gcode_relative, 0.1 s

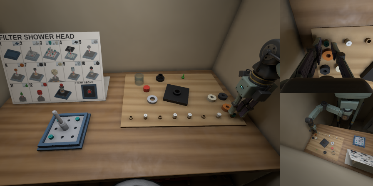R 556 -403 51, 0 0 -100, 8 100 0, 24. Base. Head -3 43. Camera 238 -4 464, 72 -4 -69, -5 -100 0

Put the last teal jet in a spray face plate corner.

G91 G1 X0.0 Y-0.1 Z-3.4
